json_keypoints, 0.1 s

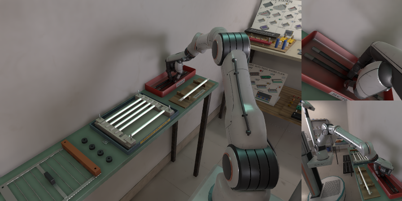R 651 -503 885, 4 -1 -100, 100 -8 4, 0, tips 22 53 176, 23 81 179, 9 64 89, -14 61 80, -31 60 72. Base. Camera 2 470 1570, 53 -62 -58, -77 -64 -2
{"arm": {"points": [646.7, -502.8, 1005.4, 641.3, -502.6, 885.1, 661.2, -504.3, 885.8], "thumb": [22.3, 53.3, 176.2], "index": [23.1, 81.0, 178.8], "middle": [9.0, 64.2, 89.4], "ring": [-14.2, 60.9, 79.6], "little": [-31.2, 59.7, 72.1]}, "base": [0.0, 0.0, 0.000]}

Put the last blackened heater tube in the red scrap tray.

{"arm": {"points": [646.5, -502.1, 1001.2, 640.9, -501.9, 880.9, 660.9, -503.6, 881.6], "thumb": [21.9, 52.7, 175.9], "index": [22.1, 82.5, 178.7], "middle": [8.9, 64.2, 89.3], "ring": [-14.4, 61.3, 79.4], "little": [-30.2, 58.7, 72.7]}, "base": [0.0, -0.1, 0.000]}
